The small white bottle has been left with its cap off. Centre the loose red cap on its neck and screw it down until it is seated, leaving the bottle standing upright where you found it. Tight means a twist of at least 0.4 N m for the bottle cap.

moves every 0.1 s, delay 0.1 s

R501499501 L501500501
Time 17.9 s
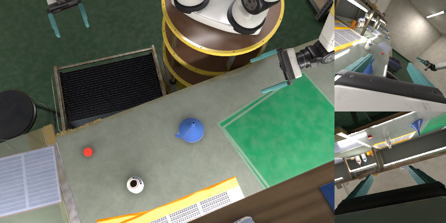C572 R406770419534513407594494533110e445699493 L582766367406513468466460585110e629675413

R501501496501501503500 L497501497500500499500
R501503489502504509500 L491504492500500497500
R501507475505508519500 L481510482500499493500
R501511460509511530500 L470515471500498489500
R502513452512511535500 L462518465499499487500
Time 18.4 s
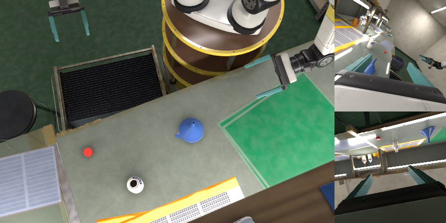C572 R406773408517528406596519523110e452690489 L573771359408522468461463585110e624674411

R502514452514509536500 L461519463499499487500
R502515454516506535500 L461519464499498488500
R502515454517503534500 L461519464499499489500
R503514454518499532500 L460519464499500490500
R503515454519496530500 L460519464498499491500
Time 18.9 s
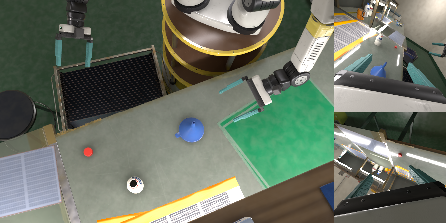C572 R406782381482554418568567530110e464680476 L550782338415540467455474585110e614677402

R503515454518494528500 L460519465497500492500
R505516454518492525500 L460518465497500493500
R505517454519489523500 L459519464498500494500
R505517453519487522500 L460519465498501495500
R504517453519485521500 L459519465497501495500
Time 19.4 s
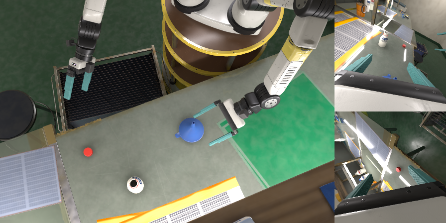C572 R408792355467568435523573565110e469683450 L527793318420549467454483587110e603686386

R505517454519484519500 L459520466496501496500
R504521455520483516500e487531467 L459521466496501497500
R503523455520481515466e473540475 L460521466497501497500
R502525458520480513500e471548475 L459522468497501497500
R503526459520479511500e476555470 L459523468496502497500
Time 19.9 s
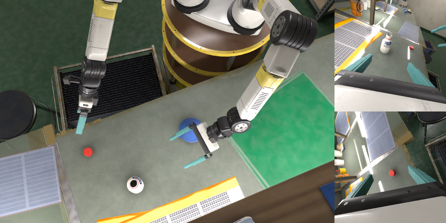C572 R410803332465579450481546587110e465696434 L506804301422552466456490589110e591699374

R503530462521478508500e483562465 L459525469496502498500
R502534466521477506500 L460527470496501498500
R501534474519479504500 L465525475496501498500
R499530483516483503500 L471522481497501499500
R499522491511487502500 L481517488497501500500
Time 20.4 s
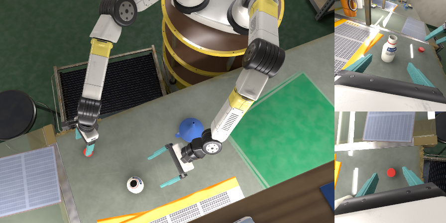C572 R410823312473592472440506579076e459736412 L482819284422553466459498591110e572723363

R499514497507492501500 L489511494
R500506500503496501500 L495505497
R501502501
hold
R501499502500500500500 L501499501
